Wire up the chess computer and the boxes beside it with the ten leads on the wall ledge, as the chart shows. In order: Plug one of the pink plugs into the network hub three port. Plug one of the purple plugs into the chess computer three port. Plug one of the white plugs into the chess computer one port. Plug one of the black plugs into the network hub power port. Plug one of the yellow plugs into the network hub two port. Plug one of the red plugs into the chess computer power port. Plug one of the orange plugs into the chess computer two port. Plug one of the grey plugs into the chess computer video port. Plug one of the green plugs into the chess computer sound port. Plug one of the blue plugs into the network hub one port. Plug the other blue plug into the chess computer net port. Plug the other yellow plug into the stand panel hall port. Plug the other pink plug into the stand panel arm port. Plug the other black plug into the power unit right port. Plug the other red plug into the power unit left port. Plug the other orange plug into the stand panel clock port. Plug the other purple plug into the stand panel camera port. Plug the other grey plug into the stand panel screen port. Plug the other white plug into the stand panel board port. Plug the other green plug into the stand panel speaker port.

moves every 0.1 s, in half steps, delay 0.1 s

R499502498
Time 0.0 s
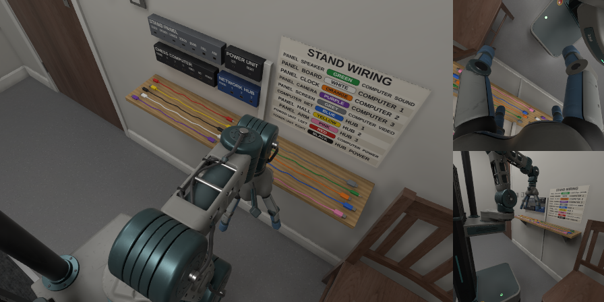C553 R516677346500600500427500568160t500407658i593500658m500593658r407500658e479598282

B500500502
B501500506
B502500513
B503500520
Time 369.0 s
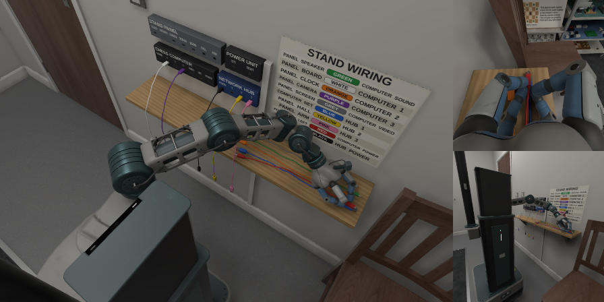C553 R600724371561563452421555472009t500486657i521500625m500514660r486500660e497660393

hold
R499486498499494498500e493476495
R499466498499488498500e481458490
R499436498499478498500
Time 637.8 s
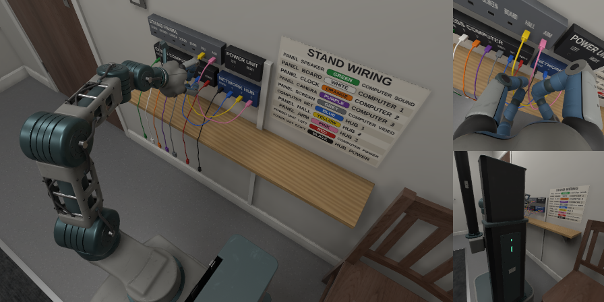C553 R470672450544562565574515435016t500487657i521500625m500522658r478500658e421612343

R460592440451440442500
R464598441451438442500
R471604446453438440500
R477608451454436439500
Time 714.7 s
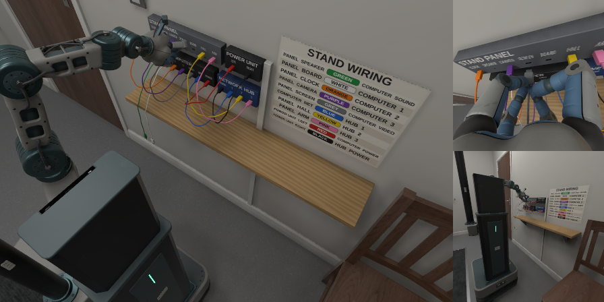C553 R454663489532561573517572433008t500487658i521500625m500513660r487500660e381612395

hold
R501500502
R504500505497498500500
R506500508497494500500
R509500511497494500500
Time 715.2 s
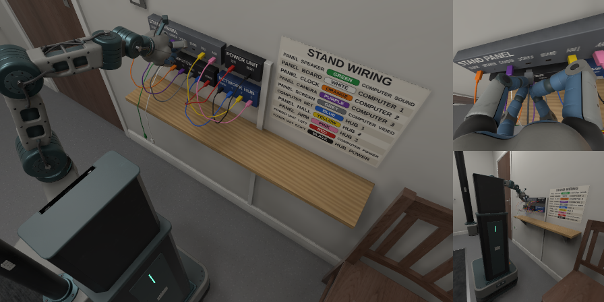C553 R454663489532561572518571432008t500487658i521500625m500513660r487500660e381612395

R510500512499494498500
R506500513499494498500
R506500510
R506500508
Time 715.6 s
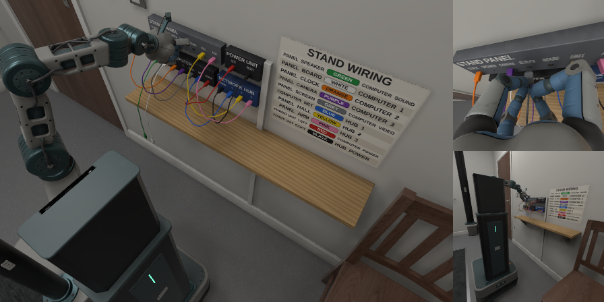C553 R456663492529562573521570432008t500487658i521500625m500513660r487500660e386613398

R506500508
R506500508
R505500506
R504500505
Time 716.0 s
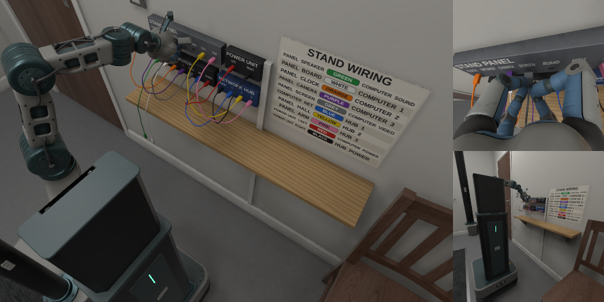C553 R457663493529562573521570432008t500487658i521500625m500513660r487500660e387613399

R504500505
hold
hold
R505500506
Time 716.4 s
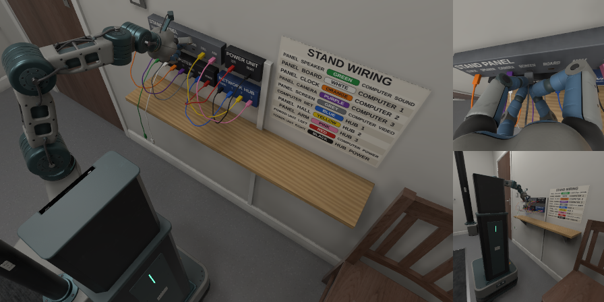C553 R457663493529562573521570432008t500487658i521500625m500513660r487500660e387613399

R506500508
R509498508500500497500
R512498511
R512500514
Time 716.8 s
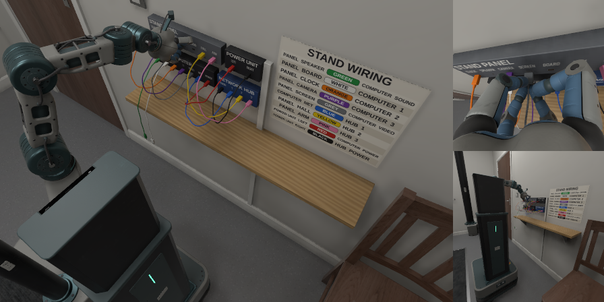C553 R458663494529563572522569431008t500487658i521500625m500513660r487500660e388613400

R513500515
R514500517t500499499
R513502515
R514498514t500499498
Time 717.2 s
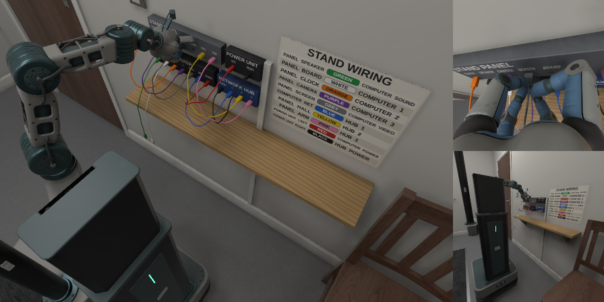C553 R459663495529563572522569431008t500486657i521500625m500514660r486500660e389614401

R516498516t500500499
Rt500500501
hold
R508498509
R503498503
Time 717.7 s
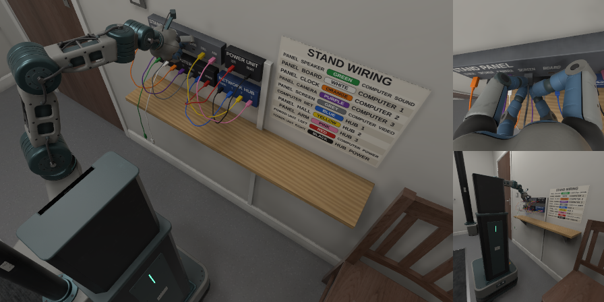C553 R459663495528563572522569431009t500486657i521500625m500514660r486500660e390614401

R500498500
R497498497
hold
hold
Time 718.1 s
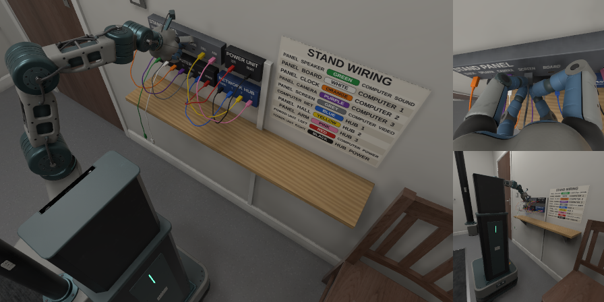C553 R459663495529562573522569431009t500486658i521500625m500513660r487500660e388613400

R500498497
hold
R499498498
hold
Rm500506500r494500500
hold
R500500497m500506500r494500500
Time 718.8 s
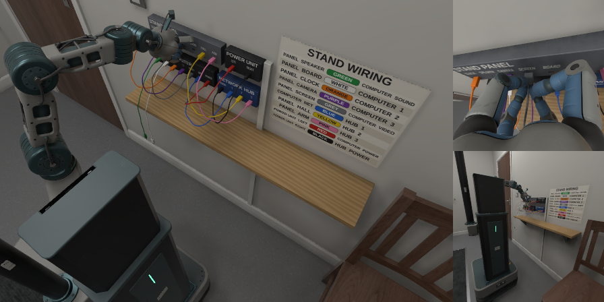C553 R458663495530562573522570432012t500486658i521500625m500517660r483500660e388613400

Rm500506500r494500500
Rm500504499r496500499
hold
Rm500501498r500500498
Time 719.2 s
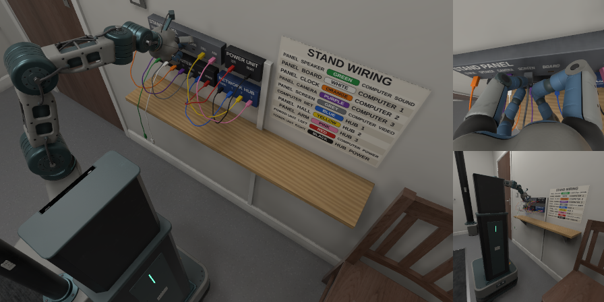C553 R458663494529562573522570432017t500486658i521500625m500522659r478500659e388613400

hold
Rr500500499
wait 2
R497496497
R494494492
R485488482
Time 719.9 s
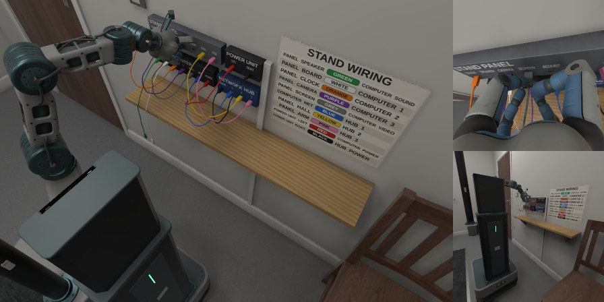C553 R458662494529562573522570432018t500486658i521500625m500522657r478500658e387613399

R478486471499498498500
R468488462496494493500
R457496455493490485500
R446510454485482473500
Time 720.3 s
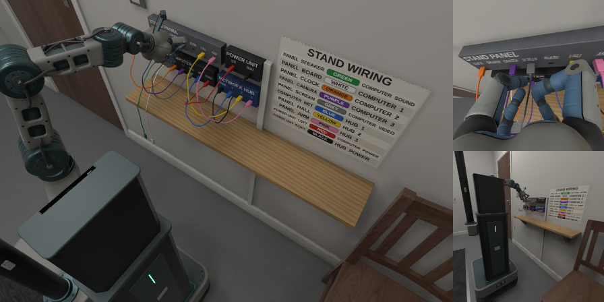C553 R451660486530562572529566431018t500486658i521500625m500522657r478500658e379611393

R439524455479474463500
R435544460473464449500
R433558467467458442500
R432568471463454437500
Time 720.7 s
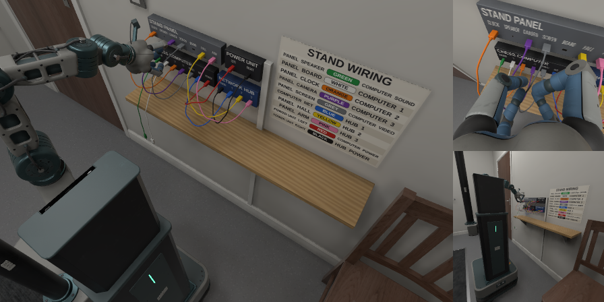C553 R439667478534563570560542432018t500486658i521500625m500522657r478500658e368610386

R433574473460452437500
R434578471459450438500
R436580473459450438500
R437588474459446438500
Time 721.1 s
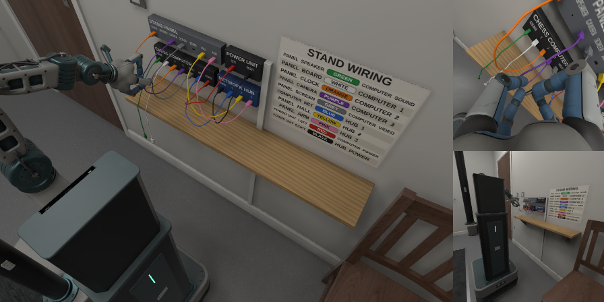C553 R425683472540566564589490456018t500486658i521500625m500522657r478500658e360610379

R441594476457444439500
R448602481457442439500
R453608484457438439500e510516546
R456612485457436439500
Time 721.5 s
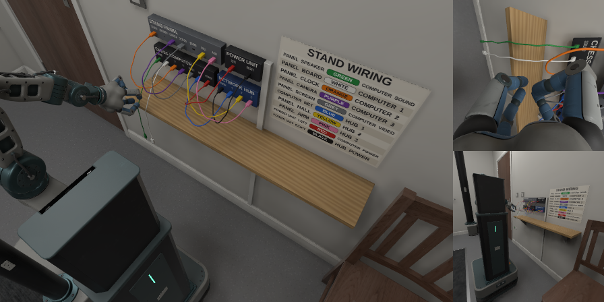C553 R412707467543567561578438512018t500486658i521500625m500522657r478500658e361612384

R459614485457436439500
R464614488458436444500
R470612489461440447500
R478610490465446451500
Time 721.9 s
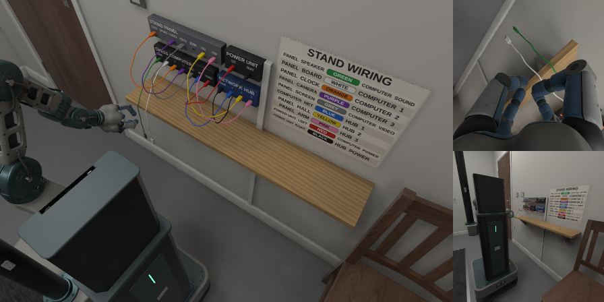C553 R405729465543567560536426556018t500486658i521500625m500522657r478500658e363618397

R485608497470452458500
R495606504476462465500
R504604507481470471500
R509598511485476479500
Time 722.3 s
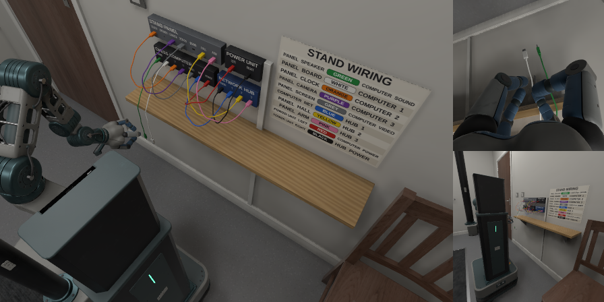C553 R403755465543567561489437577018t500486658i521500625m500522657r478500658e366641423

R513592513489482483500
R513578510490486488500
R509562508492490491500
R508542506495492494500
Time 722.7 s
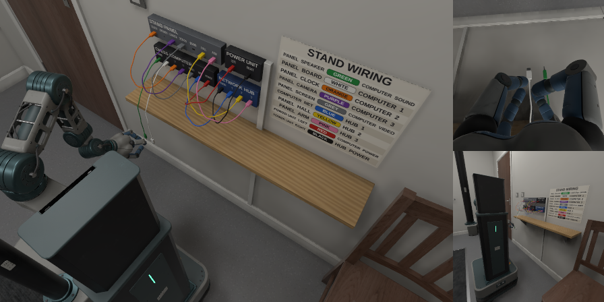C553 R405772467543567560473446579018t500486658i521500625m500522657r478500658e369658432

R505528503496496495500e508522478
R503512503499498498500
R499502498
hold
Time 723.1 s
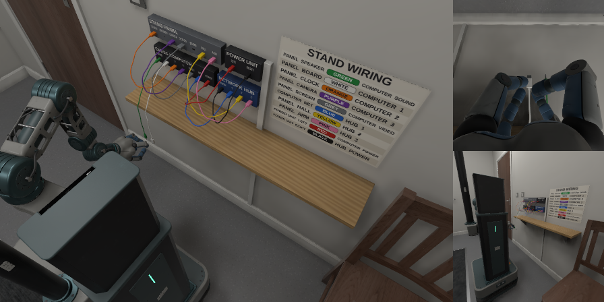C553 R406776468543567561470447579018t500486658i521500625m500522657r478500658e370661430

hold
hold
R505500506497500503500
R510500515491500505500
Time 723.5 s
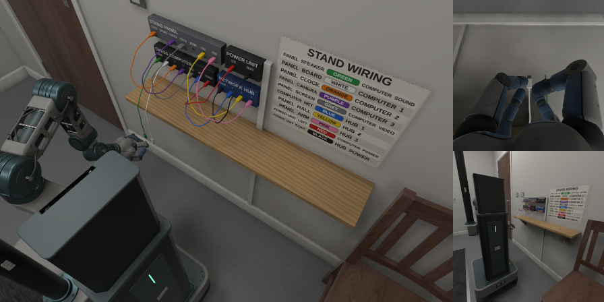C553 R406776468543567560470448580018t500486658i521500625m500522657r478500658e370661430

R517500527485498510500
R524500535480496514500
R524500535482494515500
R520500533485494513500
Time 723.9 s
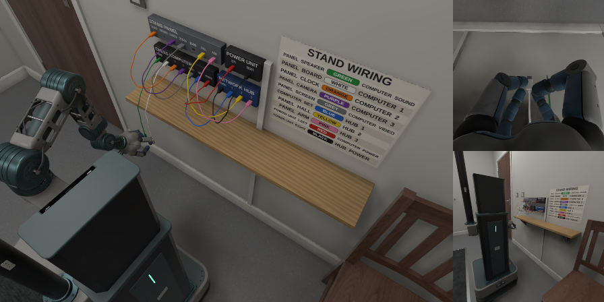C553 R410776474536578552473456585018t500486658i521500625m500522657r478500658e381654434

R517502527
R514504520
R509502514498500501500
R506502508
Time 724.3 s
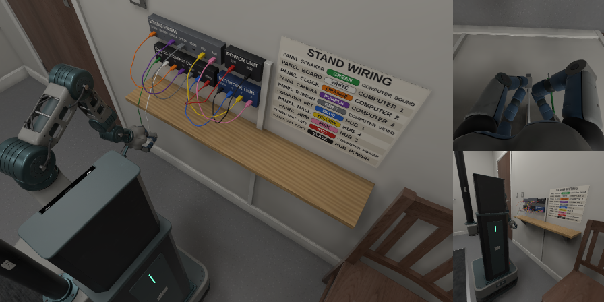C553 R413777478533581549472458587018t500486658i521500625m500522657r478500658e384653435

hold
hold
hold
hold
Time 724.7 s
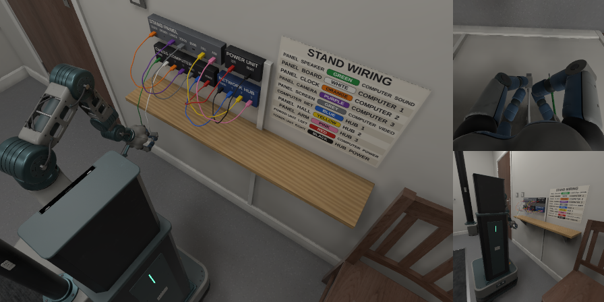C553 R414777479532581549473458587018t500486658i521500625m500522657r478500658e385653436

hold
hold
hold
R500498500
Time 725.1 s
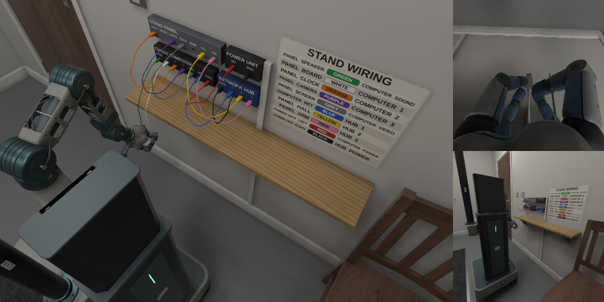C553 R414777479532581549473458587018t500486658i521500625m500522657r478500658e385653436

hold
R499498498
hold
hold
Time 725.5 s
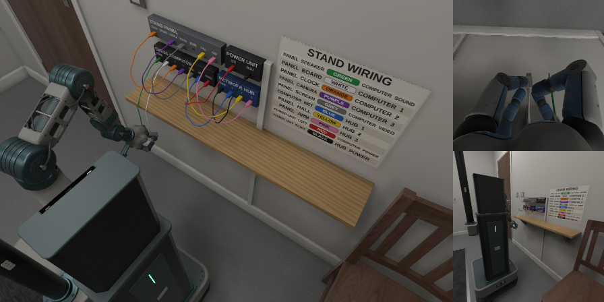C553 R413777479532581549473458587018t500486658i521500625m500522657r478500658e385653436

hold
Rm500494500r506500500
hold
Rm500494500r506500500
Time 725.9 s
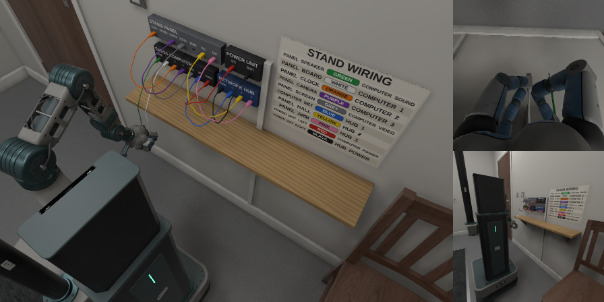C553 R413777479532581549473458587014t500486658i521500625m500519658r482500658e385653436

Rm500494500r506500500
Rm500494500r507500499
Rm500494500r506500500
Rm500494500r507500499
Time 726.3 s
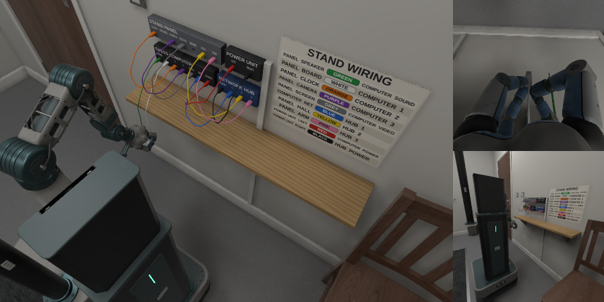C553 R413777479532581549473458587011t500486658i521500625m500515659r485500659e385653436

Rm500492498r508500498
hold
Rm500492497r508500497
hold
hold
